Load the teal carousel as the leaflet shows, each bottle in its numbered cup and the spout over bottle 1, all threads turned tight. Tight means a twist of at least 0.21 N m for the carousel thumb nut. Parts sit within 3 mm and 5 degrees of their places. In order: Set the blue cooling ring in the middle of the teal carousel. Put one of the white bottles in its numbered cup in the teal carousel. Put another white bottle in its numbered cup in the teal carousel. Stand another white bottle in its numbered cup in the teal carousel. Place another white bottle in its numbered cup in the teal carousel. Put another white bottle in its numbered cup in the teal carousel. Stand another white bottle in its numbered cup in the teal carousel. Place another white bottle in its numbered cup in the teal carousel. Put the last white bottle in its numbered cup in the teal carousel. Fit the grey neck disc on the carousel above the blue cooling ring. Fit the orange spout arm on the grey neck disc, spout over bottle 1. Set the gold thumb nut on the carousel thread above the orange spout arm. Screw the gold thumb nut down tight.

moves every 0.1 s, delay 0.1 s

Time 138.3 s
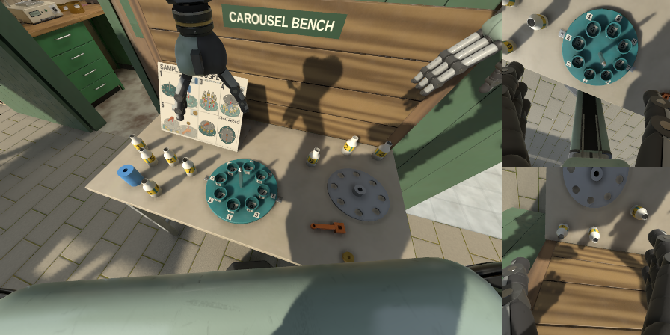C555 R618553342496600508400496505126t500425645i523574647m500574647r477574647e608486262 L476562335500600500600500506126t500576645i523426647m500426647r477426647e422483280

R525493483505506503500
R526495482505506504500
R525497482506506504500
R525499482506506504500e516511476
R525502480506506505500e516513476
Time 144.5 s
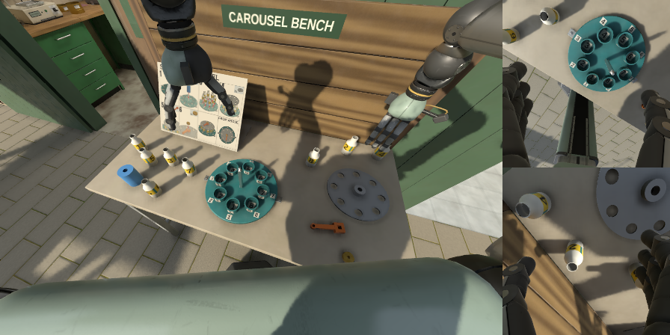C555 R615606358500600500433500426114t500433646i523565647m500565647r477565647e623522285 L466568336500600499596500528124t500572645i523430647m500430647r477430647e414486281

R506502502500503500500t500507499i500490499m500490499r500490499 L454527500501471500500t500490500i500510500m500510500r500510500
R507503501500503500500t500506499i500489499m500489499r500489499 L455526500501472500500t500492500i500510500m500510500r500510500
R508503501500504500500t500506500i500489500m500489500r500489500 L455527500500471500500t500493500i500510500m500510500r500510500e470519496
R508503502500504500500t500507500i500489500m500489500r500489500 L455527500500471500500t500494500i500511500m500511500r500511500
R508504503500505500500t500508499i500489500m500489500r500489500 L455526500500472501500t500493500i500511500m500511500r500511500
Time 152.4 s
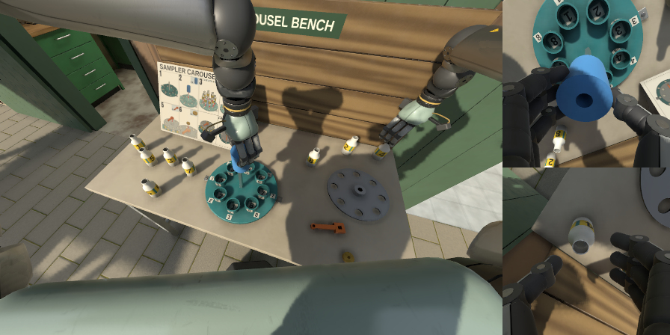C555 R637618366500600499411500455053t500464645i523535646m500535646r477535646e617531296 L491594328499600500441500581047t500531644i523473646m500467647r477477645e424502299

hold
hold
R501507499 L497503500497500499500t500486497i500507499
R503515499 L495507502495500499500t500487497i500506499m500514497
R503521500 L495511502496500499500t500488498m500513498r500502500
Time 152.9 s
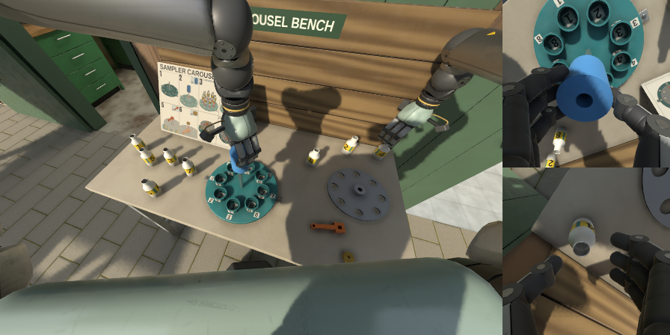C555 R638620367500600499411500455053t500464645i523535646m500535646r477535646e617532296 L490595328500600497441502581047t500531644i523473646m500467647r477477645e424503300

R504524500501501500500 L498512499i500505499
R503522499 L499511498t500489498
R501519498t500502500i500498500m500498500r500498500 L499510498m500512498r500501500
R499516498t500505500i500495500m500495500r500495500 L499513498
R499513498t500509500i500492500m500492500r500492500 L499518499
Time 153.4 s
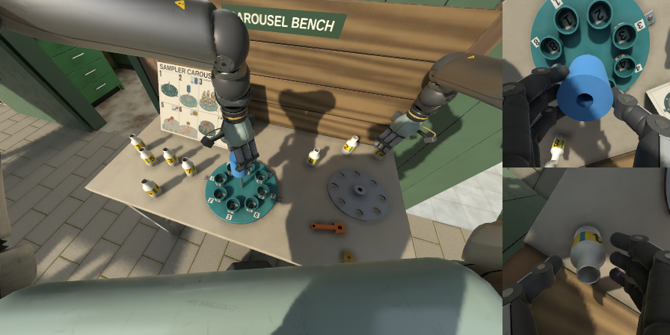C555 R639632367500600500410500456052t500464645i523534646m500534646r477534646e618538297 L489602328501600495441505581047t500532645i523473646m500467647r477477646e423507303

R499507499t500511500i500490500m500490500r500490500e497511505 L499525499
R499501499t500505500i500496500m500496500r500496500 L499530499e506515510
Rt500504499i500498500m500498500r500498500 L499533498t500489498
Rt500506498i500498499m500496499r500498499 L499532498t500492499i500503500m500509499
Rt500510497i500496499m500494498r500496499 L499529498t500497500i500501500m500503500r500501500
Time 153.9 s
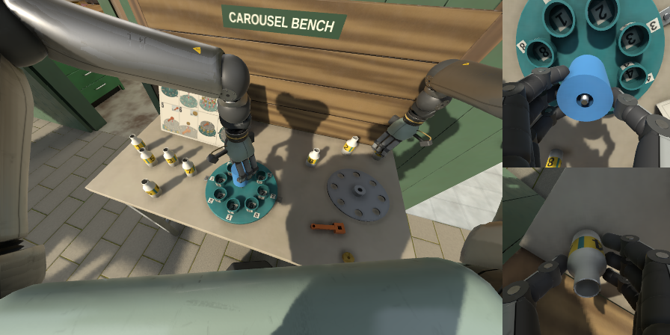C555 R640636367500600500410500456037t500472645i523526646m500527647r477526646e618542297 L489618328500600494441505581047t500532645i523473646m500467647r477477646e424515307

L499523499t500500499i500499500m500499500r500499500
Rt500509498i500496499m500491498r500496499 L499516499t500501500
Rm500489498 L500511499i500499500m500499500r500498500
Rm500488498 L500505499t500501500
Ri500498500r500498500 L499501498i500499500
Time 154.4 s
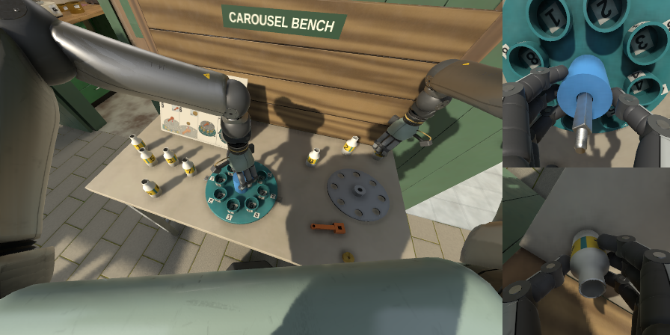C555 R640636367500600500410500456035t500476644i523521645m500529647r477521645e619542297 L489629328501600495441505581051t500534645i523472647m500465647r477476646e426522311

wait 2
Lm500501500
Lm500502500
hold
R498498498
Lm500502500
hold
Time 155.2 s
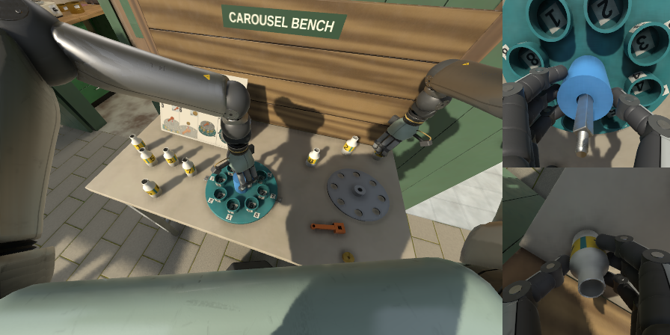C555 R639635367500600500410500456035t500475644i523519645m500529647r477519645e619542297 L489629328501600495441505581051t500534645i523471647m500466647r477475646e426523311

hold
Rt500508498i500499500m500487497r500499500 Lm500502499
R499493498 L499500499t500502500i500497500m500499499r500497500
R499482498 Lt500506500i500491500m500495499r500490500
R496469498 L499500499t500510500i500488500m500490500r500485501
R491457498500501500500 Lt500508500i500490500m500492500r500487501
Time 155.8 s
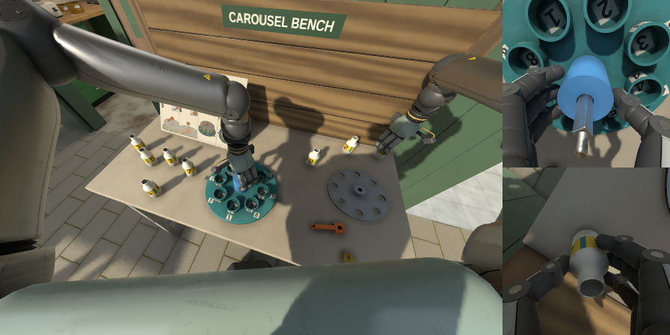C555 R639631367500600500410500456035t500475644i523519645m500528647r477519645e619540297 L489629328501600495441505581056t500538645i523466647m500464646r477469646e426523311

R482452496 Lm500496500
R471456495 Lt500502500r500496500
R462465493499501501500
R454475493e498485494 L500500498
R449485492e497486496 L500494498
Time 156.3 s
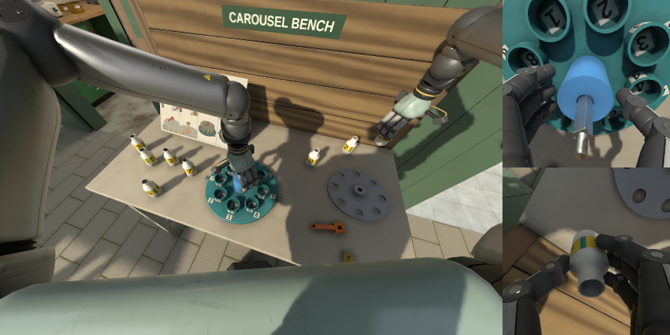C555 R625609365499600500409499458035t500475644i523519645m500528647r477519645e620529293 L489629328501600495441505581068t500544645i523459647m500458647r477459647e426523311

R447493492500501500500e494486500 L499483498
R447498492e493489503 L498469499e498480491
R445499492500501501500e492494506 L498457500
R446500492e490496509 L493451501t500497500i500504500m500503500r500503500
R446501492499501501500e485491511 L484452504t500495500i500505500m500505500r500505500
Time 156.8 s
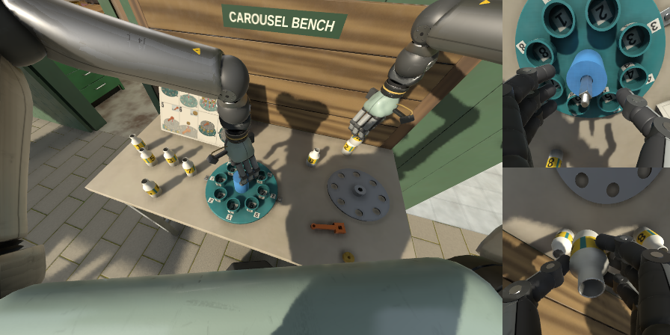C555 R596606361500600500409500459035t500475644i523519645m500528647r477519645e618522291 L489614328501600495441505581068t500543645i523459647m500458647r477458647e424515307

R447501492e483491512 L471464508501500500500i500505500m500505500r500505500
R445500492e483494513 L458478513t500495500i500504500m500505500r500504500
R446501492500501501500e482498515 L451494514t500497500i500502500m500501500r500501500
R446501493e480498516 L449504516500500501500t500493499i500504500m500503500r500503500
R447501493e477498517 L450510516501500501500t500499500i500501500m500501500r500501500
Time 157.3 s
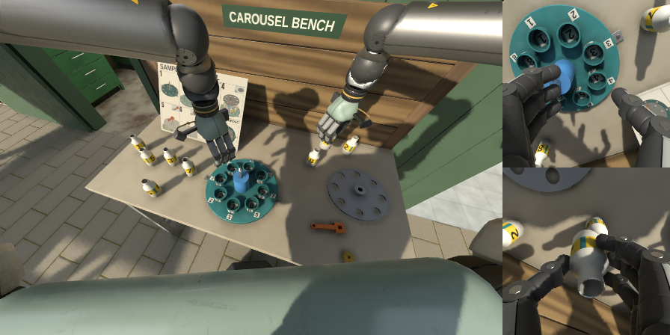C555 R567608358499600500408499461035t500475644i523519645m500528647r477519645e610518298 L470601335501600496441504581056t500538645i523464647m500464647r477463647e411506298

R447501492500501501500e474498518 L450511515r500501500
R447500492e472499518 L449511514t500501500
R447500492e470500518 L450511514501500501500
R446501492500501501500e467500518 L449511515
R448501492e466500517 L451510515501500500500
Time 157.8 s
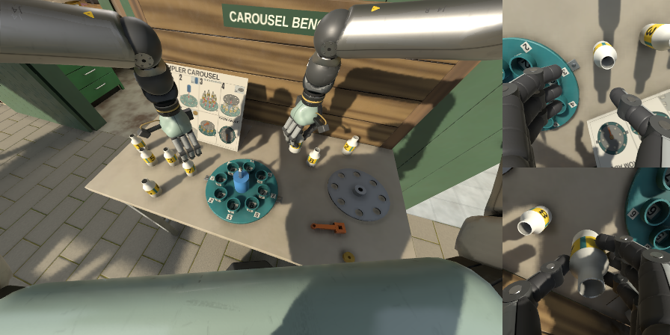C555 R538608354499600500408499462035t500475644i523519645m500528647r477519645e596517307 L442607343500600497441503581054t500536645i523465647m500465647r477465647e396510293

R448501492e463501516 L451511515
R447501492499500501500e460500514 L450511515502500501500e483515496
R447501492499501501500e456494509 L450510515e484519498
R447501492e455494507 L451510515
R449501492501501501500e457501507 L452510514
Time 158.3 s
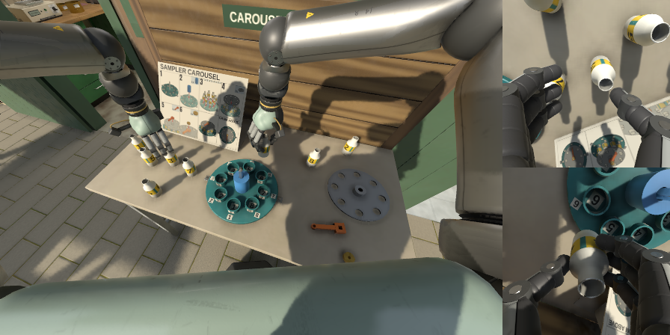C555 R509610350498600499407498463035t500475644i523519645m500528647r477519645e575516314 L415614352501600499441502581054t500536645i523465647m500465647r477465647e386517289

R449502493e456506506 L454509514501500501500e492518502
R454509493500501501500e458511506 L461508512
R460522493e462518507 L470507509501500501500
R473528496e473520506 L483503505
R489526498 L495500501
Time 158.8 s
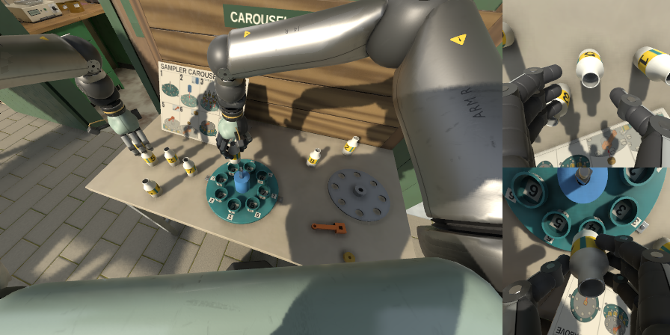C555 R484617347497600499406497465035t500475644i523519645m500528647r477519645e553519317 L393619359500600500441501581054t500536645i523465647m500465647r477465647e383524289

R499517498
R502506499
hold
L500499499
hold
